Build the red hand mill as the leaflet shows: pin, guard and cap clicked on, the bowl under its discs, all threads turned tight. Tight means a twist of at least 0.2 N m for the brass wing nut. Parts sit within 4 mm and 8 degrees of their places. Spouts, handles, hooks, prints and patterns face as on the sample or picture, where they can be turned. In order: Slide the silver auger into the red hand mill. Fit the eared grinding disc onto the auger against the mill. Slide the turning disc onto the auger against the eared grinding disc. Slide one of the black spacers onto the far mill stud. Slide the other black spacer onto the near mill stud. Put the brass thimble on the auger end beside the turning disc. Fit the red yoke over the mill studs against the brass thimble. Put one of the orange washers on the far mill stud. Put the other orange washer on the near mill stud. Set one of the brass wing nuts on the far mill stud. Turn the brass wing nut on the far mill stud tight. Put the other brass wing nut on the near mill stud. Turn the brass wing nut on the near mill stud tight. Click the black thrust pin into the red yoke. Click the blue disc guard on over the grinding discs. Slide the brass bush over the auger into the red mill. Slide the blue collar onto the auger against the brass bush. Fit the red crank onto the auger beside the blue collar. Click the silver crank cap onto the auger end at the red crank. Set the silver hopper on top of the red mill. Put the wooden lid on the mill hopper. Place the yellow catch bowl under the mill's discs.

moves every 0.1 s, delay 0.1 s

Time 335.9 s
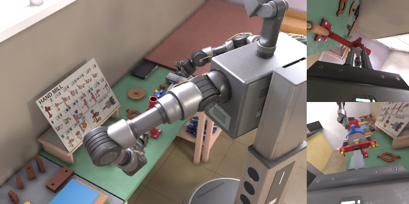C541 R517771575449518416414500552000e615729627 L490768531520510598479403514020e459708436

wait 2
L501499500
R500500499
R499500497
R498500496 L502499502
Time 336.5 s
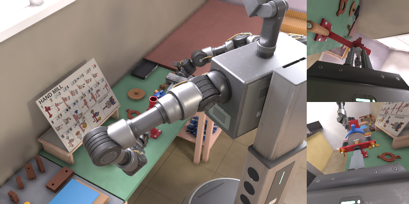C541 R516771574449518416414500552000e615729627 L490768531520510598479403514020e459707436

R498499496 L503499504
R497499494 L503499505
R496499493 L504499507
R495500491 L505499508
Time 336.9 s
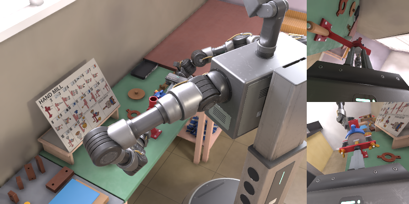C541 R516771574449518416415500552000e614729627 L491768532519510598479403514020e459708436

R494500490 L506499510
R494500489 L507499511501501499500
L508499513
hold
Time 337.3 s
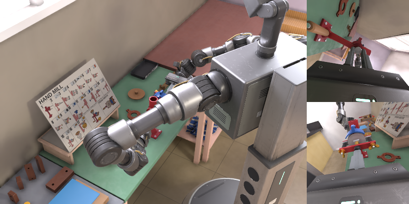C541 R516771574449518416415500552000e614729626 L491768532518510598479403514020e459708436

hold
L506499510
R494500489 L504499507
R496500491 L503499504
R497500494 L501499501
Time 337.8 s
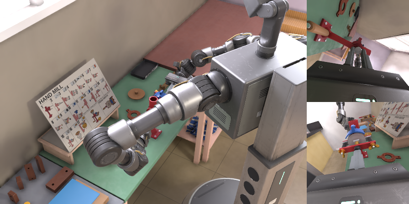C541 R516771574449518416415500552000e614730626 L491768532519510598479403514020e459708436

R499500496
R500500499 L500499501
R501500501 L500499500
R502500503
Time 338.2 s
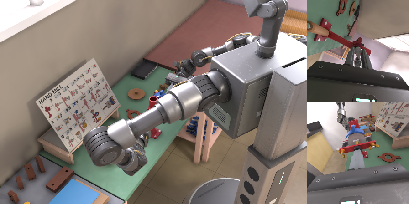C541 R516771574449518416414500552000e614729627 L491769532520510598479403514020e459708436

R502500503 L500498498
hold
L499499497
hold
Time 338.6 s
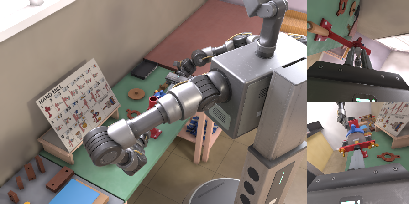C541 R517771575449518416414500552000e615729627 L490768532520510598479403514020e459708436

L499499498
hold
hold
L501499501
L502499503
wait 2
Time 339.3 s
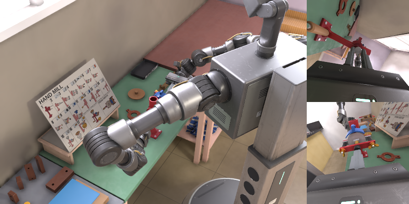C541 R517771575449518416414500552000e615729627 L491768532520510598479403514020e459708436

hold
L501500500500500500500
hold
hold
R501500500
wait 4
L500500500500500500514
hold
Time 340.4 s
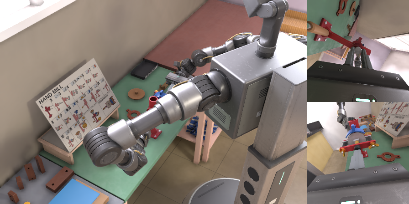C541 R517771575449518416414500552000e615729627 L491768532520510598479403514020e459708436

hold
hold
hold
hold
R506500509 L495499492
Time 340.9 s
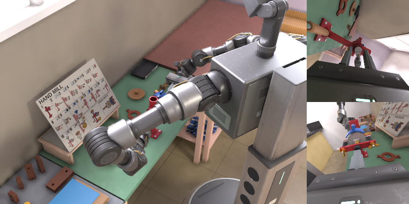C541 R517771575449518416414500552000e615729627 L491769532520510598478403514034e459708436

R512499519 L490498484
R518497529500502499500 L486496483500499500500
R522493532500504498500 L484494490500497499500
R525486531501508497500 L485491504499495499500
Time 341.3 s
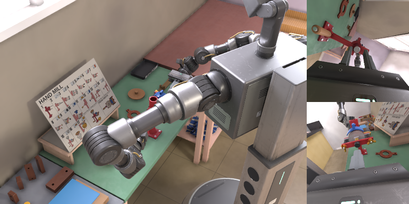C541 R522770584447519417416501554000e623726631 L486767526519510598478403514034e459703434

R525479527502511496500 L487487519499493499500
R526473525502514494500 L488483532499491498500
R527471523502516493500 L487480541498489498500
R528470523502516494500 L486479545498488497500
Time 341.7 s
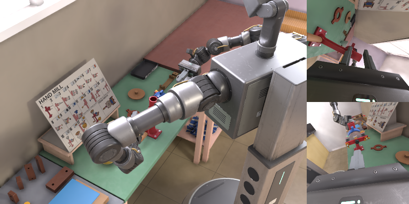C541 R532762594437524426425504566000e639722637 L481763534510510599475404513034e459703434

R528470524502516494500 L485478546498487497500
R528470525502516493500 L485477546497487498500
R528470524502516493500 L485477546497488498500
R529470524502516494500 L485477546498488497500
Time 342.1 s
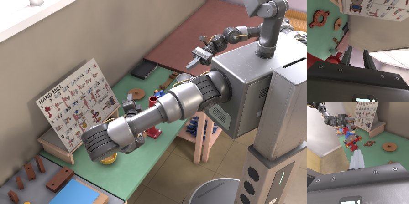C541 R544749605424533444444508582000e661714640 L474753553492514599469405511034e457708440

R529470525502517494500 L484478546498487497500
R529470525502517493500 L485478546498487498500e491519540
R529470525502516493500 L486478546497487498500
R529470525502516493500 L489481548495488496500
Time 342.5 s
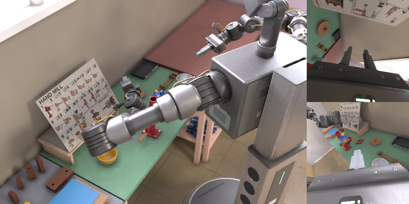C541 R558735616416544469470510595000e682700638 L467743576473518595463407507034e452718459

R529471524502516494500 L493484547494488495500
R525475520502513495500 L500489539494491495500
R520481516502511495500 L506496529493493495500e493485544
R516483514501509496500 L508500524493495494500e493473544
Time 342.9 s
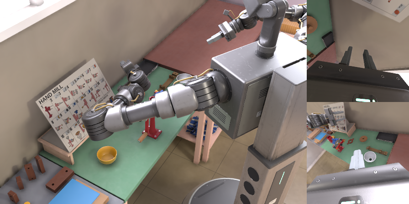C541 R569724625415551487490509599000e691693635 L465737593462526589457410508034e450718476

R516483513501509496500 L511502521493496494500e494465549
R517484514501509496500 L513506518492497494500e497463553
R517484514502509496500 L514508515492498494500e505466553
R517484513502508496500 L514509514492498494500e509469553
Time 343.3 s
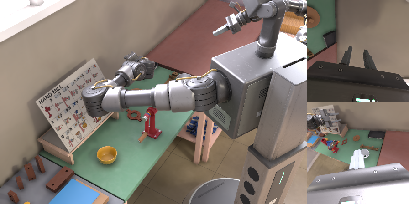C541 R576717631417556499504507600000e695686633 L470737602459538583449415513034e448706496

R520480515502510496500 L519513514490498492500e515473557
R525475520502514495500 L527517516487498490500e522473562
R527474521502515494500 L534520517484499488500e525473558
R525477519501513494500 L536521517484499488500e526472552
